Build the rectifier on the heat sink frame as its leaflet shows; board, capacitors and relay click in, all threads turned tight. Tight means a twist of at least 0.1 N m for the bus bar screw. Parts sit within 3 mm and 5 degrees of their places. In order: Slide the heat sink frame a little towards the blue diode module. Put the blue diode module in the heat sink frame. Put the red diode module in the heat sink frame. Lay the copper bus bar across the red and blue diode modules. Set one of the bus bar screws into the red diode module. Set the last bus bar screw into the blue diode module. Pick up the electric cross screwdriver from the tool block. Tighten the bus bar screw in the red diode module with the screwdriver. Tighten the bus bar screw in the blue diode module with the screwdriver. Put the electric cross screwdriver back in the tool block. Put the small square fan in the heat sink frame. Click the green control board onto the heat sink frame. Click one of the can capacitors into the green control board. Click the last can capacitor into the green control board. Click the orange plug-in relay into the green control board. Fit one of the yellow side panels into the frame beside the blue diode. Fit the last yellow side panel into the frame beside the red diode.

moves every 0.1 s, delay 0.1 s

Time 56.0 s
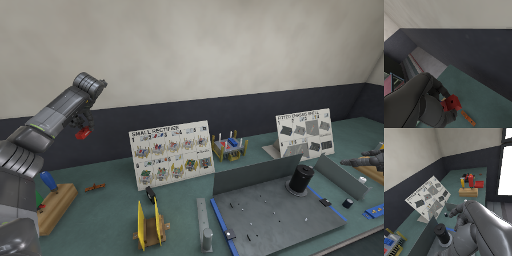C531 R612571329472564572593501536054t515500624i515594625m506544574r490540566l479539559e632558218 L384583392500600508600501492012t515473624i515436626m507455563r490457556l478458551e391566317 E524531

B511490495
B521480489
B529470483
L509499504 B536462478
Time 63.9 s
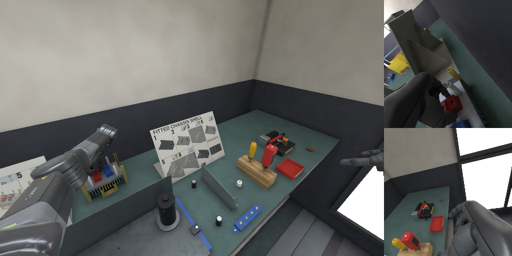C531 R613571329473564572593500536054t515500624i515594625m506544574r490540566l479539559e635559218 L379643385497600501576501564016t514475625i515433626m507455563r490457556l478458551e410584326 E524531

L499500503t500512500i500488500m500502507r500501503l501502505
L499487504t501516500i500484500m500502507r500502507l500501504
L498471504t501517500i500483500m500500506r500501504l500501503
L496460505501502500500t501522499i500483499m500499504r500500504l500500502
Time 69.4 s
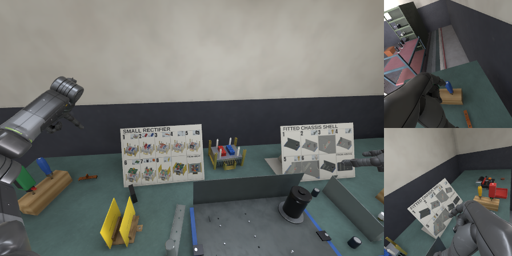C531 R613571329473564572593500536054t515500624i515594625m506544574r490540566l479539559e635558217 L364584390492595531595498530072t515512623i515394624m507456574r490460566l478461560e387564309 E524531

hold
R497501503 L497503503
hold
hold
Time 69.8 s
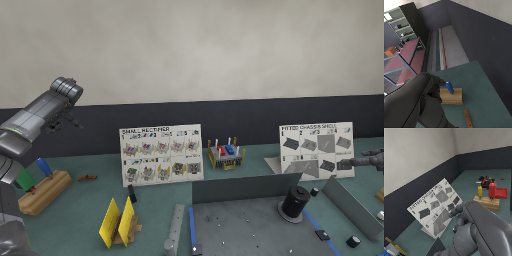C531 R612571329472564572593500536054t515500624i515594625m506544574r490540566l479539559e633558218 L362584390492595531595498530072t515512623i515394624m507456574r490460566l478461560e386564309 E524531

hold
hold
hold
hold
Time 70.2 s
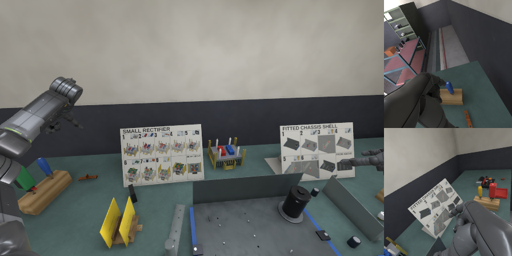C531 R612571329473564572593500536054t515500624i515594625m506544574r490540566l479539559e634558218 L363584390492595531595498530072t515512623i515394624m507456574r490460566l478461560e386564309 E524531

hold
hold
hold
hold
L499502502
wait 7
R499501502
hold
hold
hold
hold
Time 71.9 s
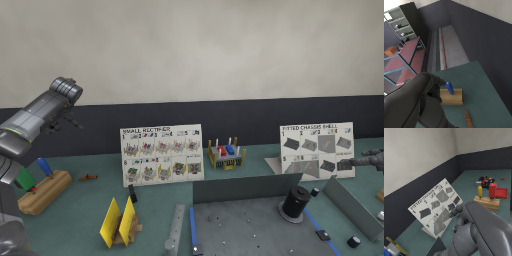C531 R612571329473564572593500536054t515500624i515594625m506544574r490540566l479539559e634558218 L362584390492595531595498530072t515512623i515394624m507456574r490460566l478461560e386564309 E524531

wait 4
L498517502500501500500
L497534503501502501500
L496545503502502501500
L495550503502503500500
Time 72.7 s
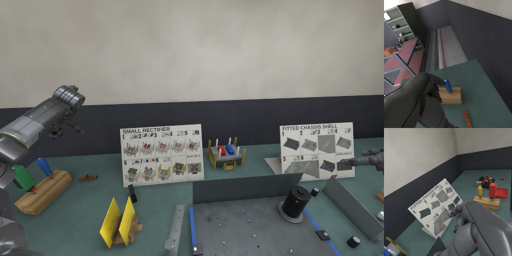C531 R612571329473564572593500536054t515500624i515594625m506544574r490540566l479539559e634558218 L362594390492594533596499528072t515512623i515394624m507456574r490460566l478461560e384564307 E524531

L495551503502503500500
L496552502502503501500
L496552502502503501500
L496551503502503501500
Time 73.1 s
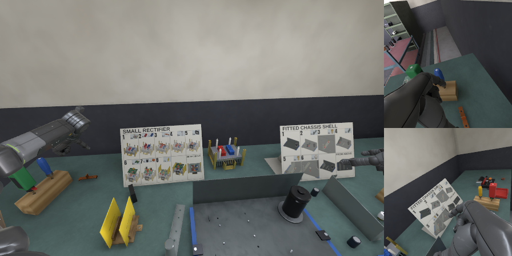C531 R612571329473564572593500536054t515500624i515594625m506544574r490540566l479539559e634558218 L360616390492593536597499524072t515512623i515394624m507456574r490460566l478461560e382566303 E524531

L496552503502502500500
L495552503502502500500
L495552503502503501500
L496551502502503501500
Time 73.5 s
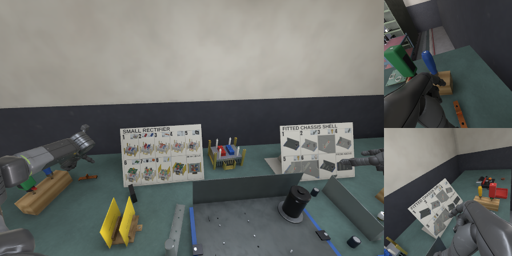C531 R612571329473564572593500536054t515500624i515594625m506544574r490540566l479539559e634558218 L359637391493592539598499520072t515512623i515394624m507456574r490460566l478461560e383570304 E524531

L497543503502502501500
L497532504
L498518503
hold
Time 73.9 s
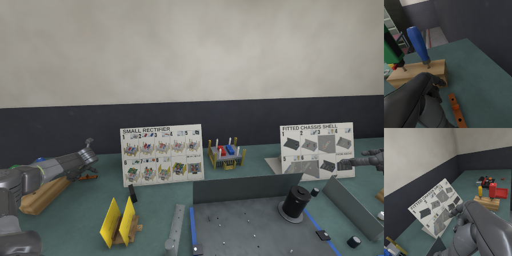C531 R612571329473564572593500536054t515500624i515594625m506544574r490540566l479539559e634558218 L358653392493591542598500518072t515512623i515394624m507456574r490460566l478461560e386577307 E524531

L499502502
hold
hold
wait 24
L499510504500501500500
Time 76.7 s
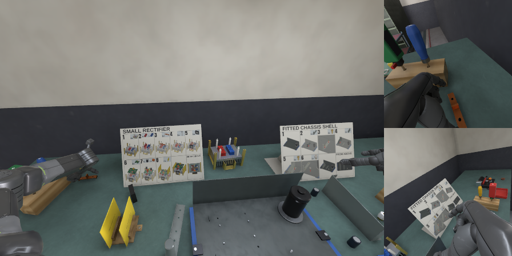C531 R612571329473564572593500536054t515500624i515594625m506544574r490540566l479539559e634558218 L358653392492591541598500518072t515512623i515394624m507456574r490460566l478461560e386578307 E524531

L499518506
L499520506
L498518506
L498515505
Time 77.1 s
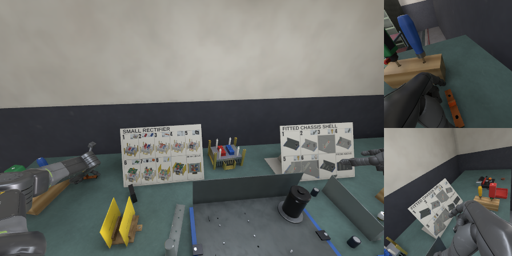C531 R612571329473564572593500536054t515500624i515594625m506544574r490540566l479539559e634558218 L358659393493591542599500517072t515512623i515394624m507456574r490460566l478461560e389582309 E524531

L499513504
L499509503
hold
hold
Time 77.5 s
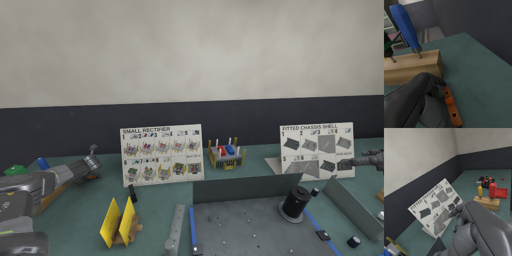C531 R612571329473564572593500536054t515500624i515594625m506544574r490540566l479539559e634558218 L358663394493591542599500517072t515512623i515394624m507456574r490460566l478461560e391585310 E524531

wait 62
Lt500490502i500509502
Lt500489502i500510502
Li500509501
Lt499493500i500506500
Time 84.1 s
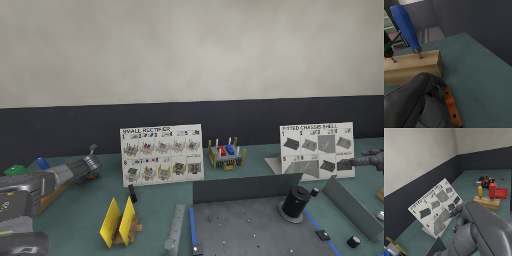C531 R612571329473564572593500536054t515500624i515594625m506544574r490540566l479539559e634558218 L357663394493591542599500517061t516505624i515402625m507456574r490460566l478461560e391585310 E524531

Lt499497501i500503501
Lt499489502i500511502m500500499r500500498l501499498
Lt500480502i501519502m500500497r500500497
Lt500476501i501522501l501500497
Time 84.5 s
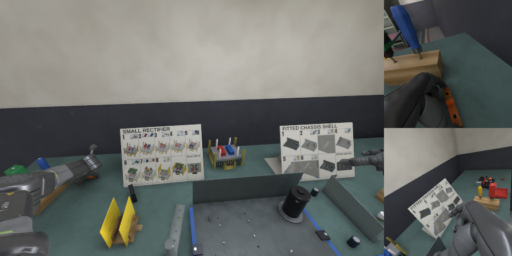C531 R612571329473564572593500536054t515500624i515594625m506544574r490540566l479539559e634558218 L357663394493591542599500517059t516504625i515404626m507456573r490460565l479461559e391585311 E524531

L500500503m500500497r500500497l501500497
L503486503500502500500m500500497r500500497
L509471503500503500500m500500497r500500497l500500498
L520464501500506500500t501478501m500500497r500500497l500500498
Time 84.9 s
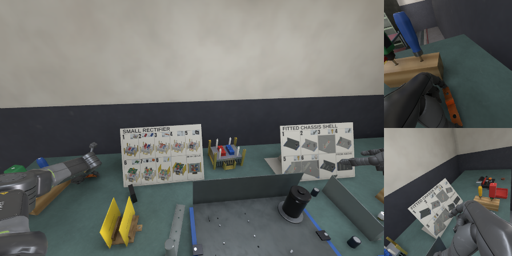C531 R612571329473564572593500536054t515500624i515594625m506544574r490540566l479539559e634558218 L359658394493591542599500515058t515503625i515404625m507456569r490460561l479461555e390583309 E524531

L530463500500509500500
L534462500500510500500i501522501m500500497r500499497l500499498
L534462501499510500500
L533463502499511499500m500500497l500499498
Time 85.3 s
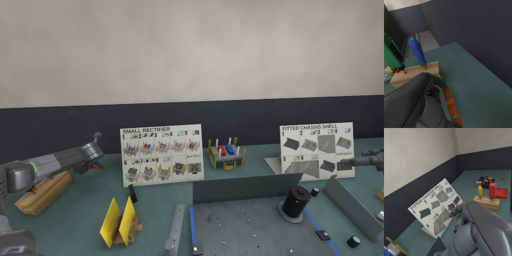C531 R612571329473564572593500536054t515500624i515594625m506544574r490540566l479539559e634558218 L372641393498590543600500503058t515503625i515404625m507456566r491460558l479460553e383572304 E524531

L533463502500511499500m500499498r499499499
L533464502500510500500
L534463502500510500500
L534462501500510499500r500499499l500499499
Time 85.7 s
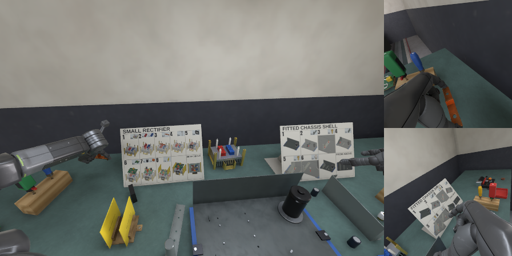C531 R612571329473564572593500536054t515500624i515594625m506544574r490540566l479539559e634558218 L387624393505591542599500487058t515503625i515404625m507455563r490459557l479459552e380566301 E524531

L534462501500510499500
L533463501500510500500
L532466502500510500500
L526472502499508500500
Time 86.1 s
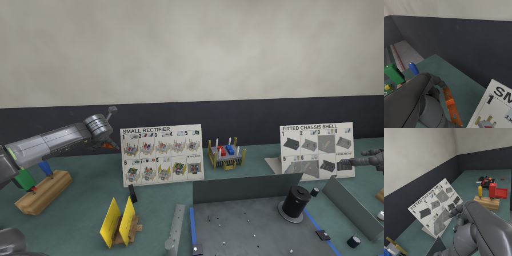C531 R612571329473564572593500536054t515500624i515594625m506544574r490540566l479539559e634558218 L402606393511590541596500472058t515503625i515404626m507455563r490458556l478458551e380564300 E524531

L519480502499506500500
L509491502
hold
L499502502500500499500
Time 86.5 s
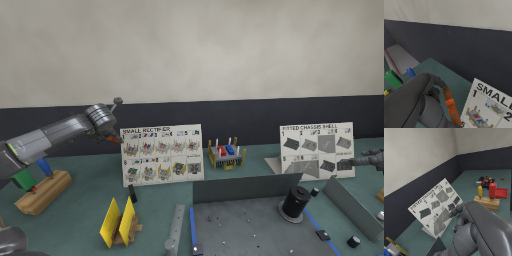C531 R612571329473564572593500536054t515500624i515594625m506544574r490540566l479539559e634558218 L409598392514591539594500466058t515503625i515404625m507455563r490458556l478458551e381565302 E524531

hold
hold
B501499500
B503495500
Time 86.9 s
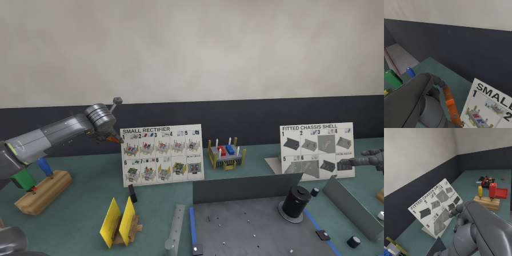C531 R612571329473564572593500536054t515500624i515594625m506544574r490540566l479539559e634558218 L409599392515591540594500466058t515503625i515404625m507455563r490458556l478458551e381564302 E524531

B507488500
B511480500
L503501502 B516473500
B520467500
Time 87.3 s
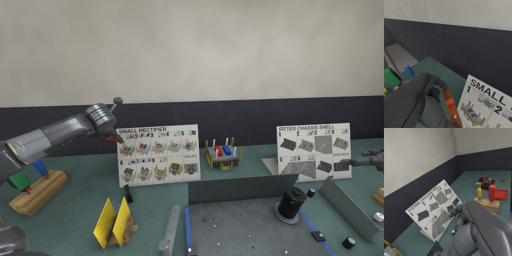C531 R613571329473564572593500536054t515500624i515594625m506544574r490540566l479539559e633558217 L410599392515591540594499466058t515503625i515404625m507455563r490458556l478458551e380565302 E524531

B523461500
Lt502478501m500500499r500499500 B526455501
B529451501
B532447500
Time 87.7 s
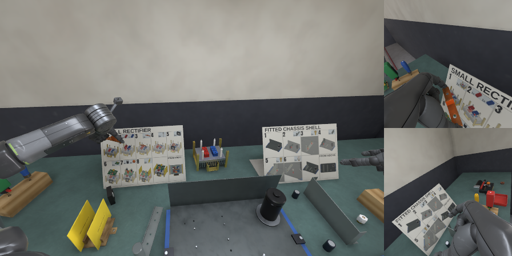C531 R613571329473564572593500536054t515500624i515594625m506544574r490540566l479539559e631558217 L410599392515591540594500466058t516503625i515404626m507455563r490457556l478458551e378565302 E524531

B533443500
B534442500
B535442500
B535441500
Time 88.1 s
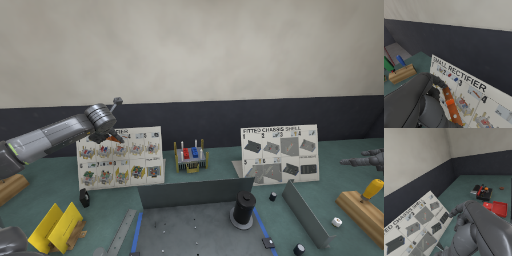C531 R612571329473564572593500536054t515500624i515594625m506544574r490540566l479539559e630558217 L410599392515591540594500466058t516503625i515404626m507455562r490457556l478458551e377565302 E524531

B534442501
B533443501
B532446500
B530449500
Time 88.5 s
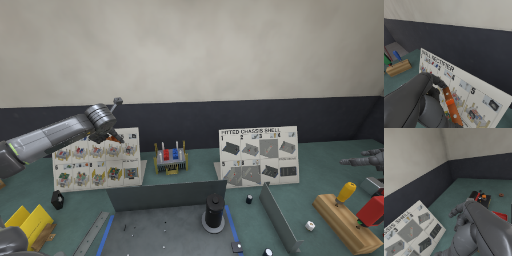C531 R613571329473564572593500536054t515500624i515594625m506544574r490540566l479539559e630558217 L410599393515591540594500466058t516503625i515404626m507455562r490457556l478458551e377565302 E524531

B527455500
B523460501
B520466500
B516472500
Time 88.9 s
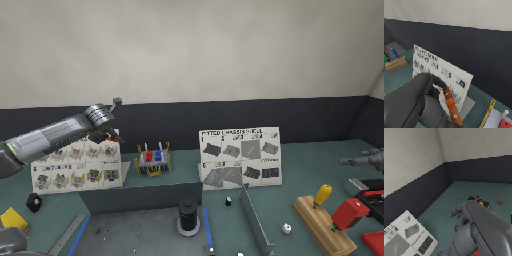C531 R612571329473564572593500536054t515500624i515594625m506544574r490540566l479539559e631558218 L409599392515591540594500466058t516503625i515404626m507455562r490457556l478458551e378564302 E524531

B512479500
B508487500
B504494500
hold
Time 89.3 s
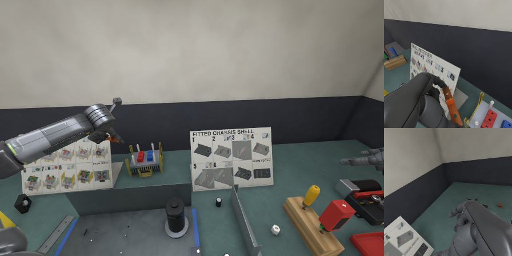C531 R612571329472564572593500536054t515500624i515594625m506544574r490540566l479539559e632558218 L409599393515591540594500466058t516503625i515404626m507455562r490457556l478458551e379564302 E524531

hold
hold
Lt500478501
hold
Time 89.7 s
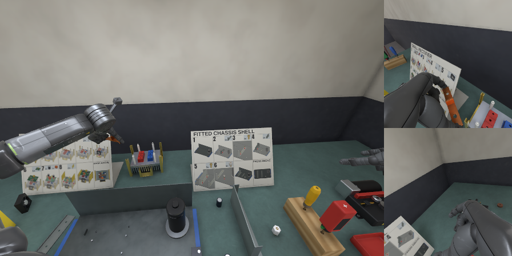C531 R612571329473564572593500536054t515500624i515594625m506544574r490540566l479539559e634558218 L409599392515591540594500466058t516503625i515404626m507455562r490457556l478458551e381564302 E524531

hold
hold
hold
L506512509500496500500
L514522516500492501500
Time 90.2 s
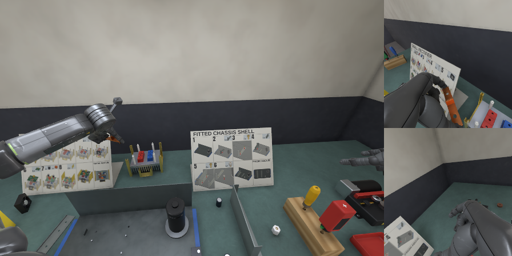C531 R612571329473564572593500536054t515500624i515594625m506544574r490540566l479539559e634558218 L409599392515591540594500466058t516503625i515404626m507455562r490457556l478458551e381565302 E524531

L520529521500489502500
L522533524500486502500
L523535525500485502500
L523534525500486502500
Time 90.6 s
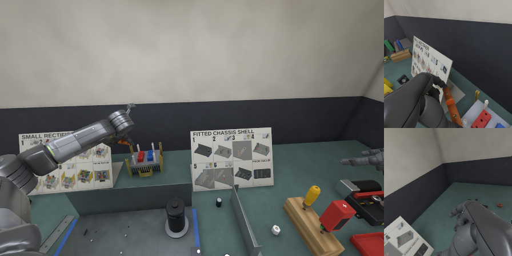C531 R612571329473564572593500536054t515500624i515594625m506544574r490540566l479539559e634558218 L417610400507591541598502481058t516503625i515404626m507455562r490457556l478458551e392575314 E524531

L524535525500486501500e540512528
L524535525500486502500e542502527
L523534524500486502500e546499526
L521533523500488502500e548499523
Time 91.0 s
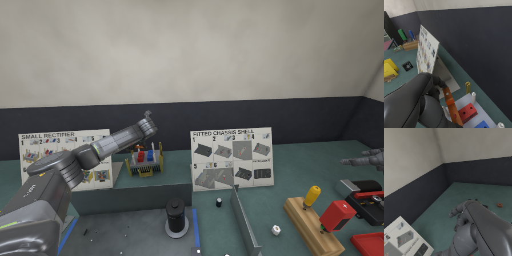C531 R612571329473564572593500536054t515500624i515594625m506544574r490540566l479539559e634558218 L427624410495591541600504502058t516503625i515404626m507455562r490457556l478458551e411581328 E524531

L514529517500491501500e537502514
L506524510501495500500
L501516504
L499507502500500500500
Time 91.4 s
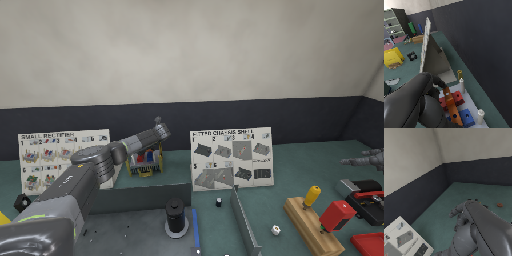C531 R612571329473564572593500536054t515500624i515594625m506544574r490540566l479539559e633558217 L433636417488591541599506516058t516503625i515404626m507455562r490457556l478458551e428583334 E524531

hold
hold
hold
hold
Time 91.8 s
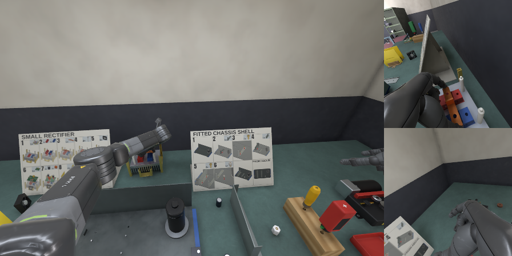C531 R612571329473564572593500536054t515500624i515594625m506544574r490540566l479539559e634558218 L433637417488590541599506516058t516503625i515404626m507455562r490457556l478458551e429583335 E524531

L500504502
L500506502499501499500
L500507503
L500506503
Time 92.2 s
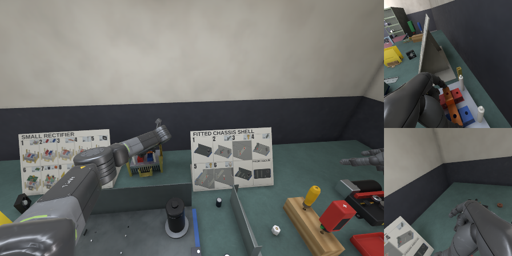C531 R612571329473564572593500536054t515500624i515594625m506544574r490540566l479539559e634558218 L433638417489591540599505515058t516503625i515404626m507455562r490457556l478458551e429583334 E524531

L500506502
L499505502
L498504502t499479501
L498503502
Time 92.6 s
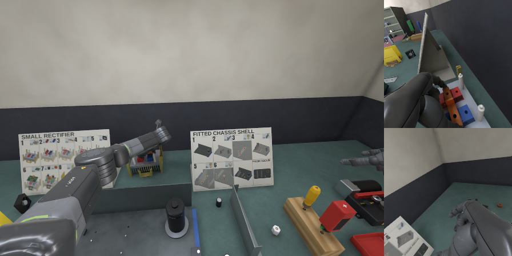C531 R612571329473564572593500536054t515500624i515594625m506544574r490540566l479539559e634558218 L433640417489591540599505515058t516503625i515404626m507455562r490457556l478458551e429584334 E524531

L498503502500500498500
L499503502501500496500
L499504502
L499505502500500498500
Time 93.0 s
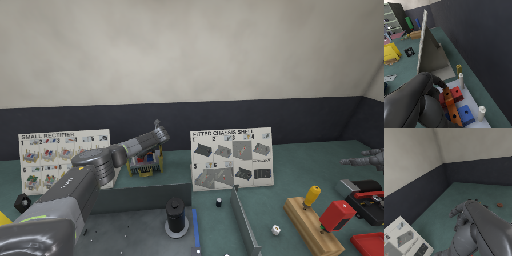C531 R612571329473564572593500536054t515500624i515594625m506544574r490540566l479539559e634558218 L433640417492591541599502515058t515503625i515404626m507455562r490457556l478458551e427584334 E524531

L500505503500500498500
L500505503
hold
Lt501479501
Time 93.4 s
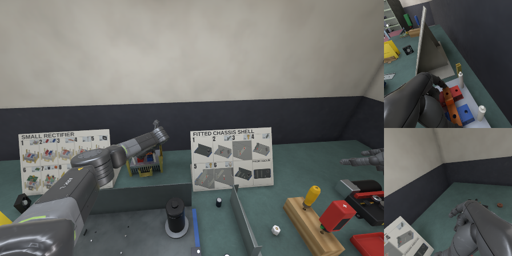C531 R612571329473564572593500536054t515500624i515594625m506544574r490540566l479539559e634558218 L433641417494591541599500515058t515503625i515404626m507455562r490457556l478458551e427584334 E524531

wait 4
Rt500498500i502502500m499500505
Rt500495500i504506500m499504522
Rt500491499i507509499m498527543
Rt501491499i507509499m500552544
Rt501493499m500555527 Lt502479501
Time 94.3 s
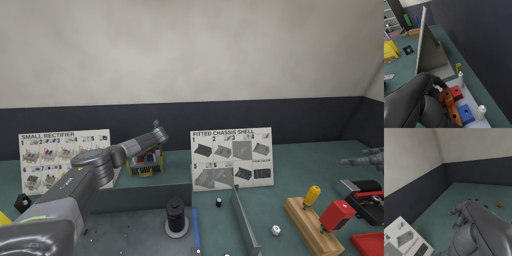C531 R612571329473564572593500536065t514494624i519600625m505548599r490540566l479539559e634558218 L433641417494591541599500515058t515503625i515404626m507455562r490457556l478458551e427584334 E524531

Rm502537507
Rt500499500m501517500
hold
hold
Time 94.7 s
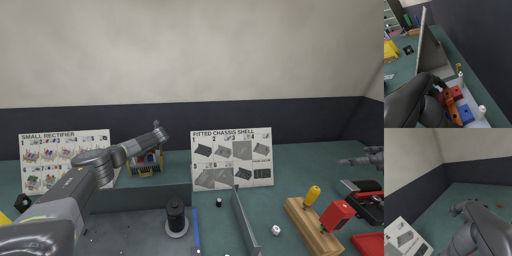C531 R612571329473564572593500536096t515488623i523606624m506604625r490540566l479539559e634558218 L433641417494591541599500515058t516503625i515404626m507455562r490457556l478458551e427584334 E524531

Lt500484501i500516501
L499502502t500495501i500505501
Lt500501500i500499500
L500502503t500501500i500499500
L500502503t500501500i500498500
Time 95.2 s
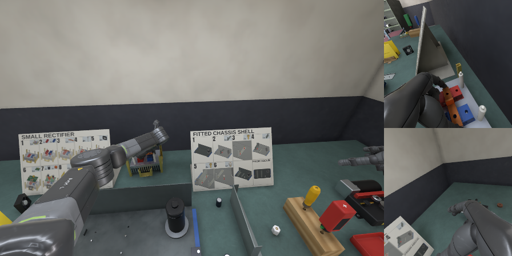C531 R612571329473564572593500536096t515488623i523606624m506606626r490540566l479539559e634558218 L433641417494591541599500515060t516504624i515403625m507455562r490457556l478458551e427584334 E524531

Lt500502500i500498500
Lt500505499i500495499m500500502r500501501l500501501
L499499503m500501506r500502504
L499487503m500502507r500501503l501502505
L501473502t499501500m500501507r500501507
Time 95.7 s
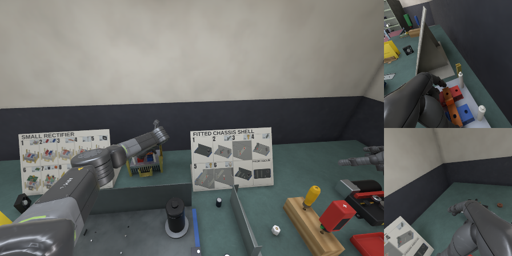C531 R612571329473564572593500536096t515488623i523606624m506606626r490540566l479539559e634558218 L433641417494591541599500515067t516509624i515398624m507456565r490458558l478459551e427584334 E524531

L508464498501503499500m500500506r500501505l500501503
L516463492503507499500r500501505l501501503
L525465487505512498500
L532468484506515497500l500500502
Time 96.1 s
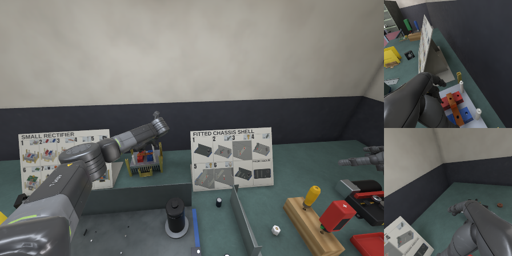C531 R612571329473564572593500536096t515488623i523606624m506606626r490540566l479539559e634558217 L437626415497590544599499510068t515510624i515397624m507457573r490460564l479461556e421578333 E524531

L535471482507516497500m499500501l500500502
L535472481507516497500
L535471482506516497500
L535471483506517498500
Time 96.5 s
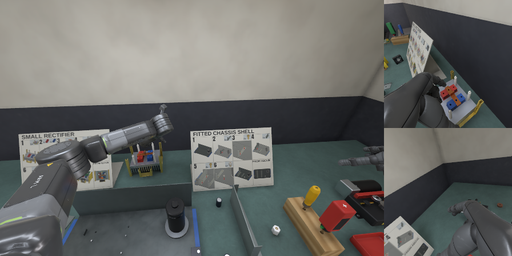C531 R612571329473564572593500536096t515488623i523606624m506606626r490540566l479539559e634558218 L452611407511585552599495487068t515510624i515397624m506457574r490460566l479461559e412574330 E524531

L536471482507517498500
L535471482507516497500
L535470483507516497500
L535471483506517497500
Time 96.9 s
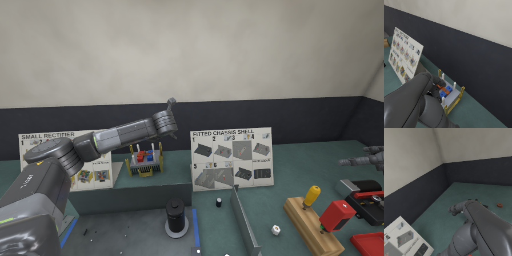C531 R612571329473564572593500536096t515488623i523606624m506606626r490540566l479539559e634558218 L468597398527578556592495462068t515510624i515397624m506457574r490460566l479461559e409571329 E524531

L535470483506517497500
L535470483507516497500
L535471483507516497500
L534472483506516497500
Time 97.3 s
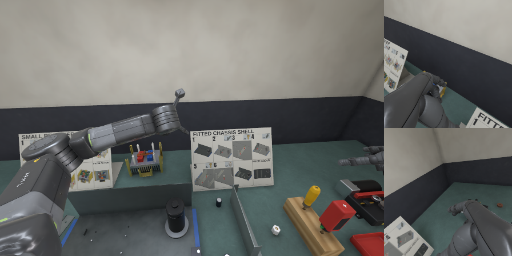C531 R612571329473564572593500536096t515488623i523606624m506606626r490540566l479539559e634558218 L485583390544571555580496440068t515510624i515397624m506457574r490460566l479461559e410568330 E524531

L528476487505514497500
L521483491504510498500
L512491496502506499500
hold
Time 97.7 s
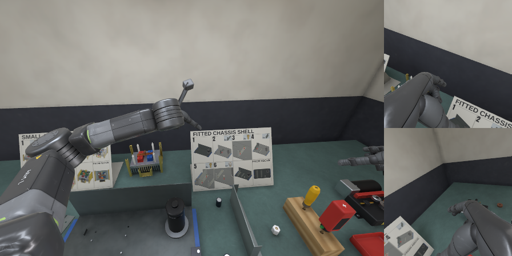C531 R612571329473564572593500536096t515488623i523606624m506606626r490540566l479539559e634558218 L498572383557565550566499425068t515510624i515397624m506457574r490460566l479461559e412566331 E524531

L499502502
hold
hold
hold
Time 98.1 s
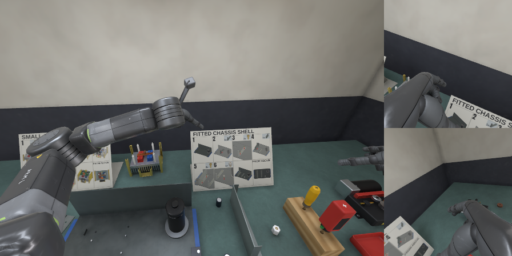C531 R612571329473564572593500536096t515488623i523606624m506606626r490540566l479539559e634558218 L499571382558565549565500424068t515510624i515397624m506457574r490460566l479461559e412566331 E524531

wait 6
E494503
E472512
E439525
E407537
E387546
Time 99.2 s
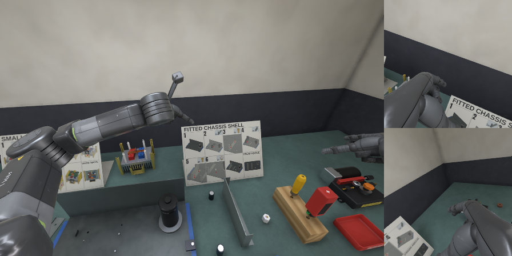C533 R601570340465564569589500545096t515488623i523606624m506606626r490540566l479539559e634557232 L483570382553565555572500431068t515510624i515397624m506457574r490460566l479461559e402565322 E518533

E385547
E402540
E434527
hold
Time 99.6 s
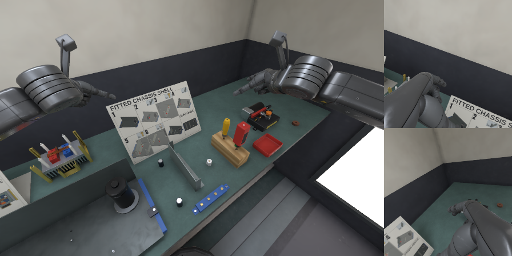C545 R538566376438564545558500581096t515488623i523606624m506606626r490540566l479539559e617553295 L414566358521565573596500472068t515510624i515397624m506457574r490460566l479461559e370561268 E491544

hold
hold
hold
hold
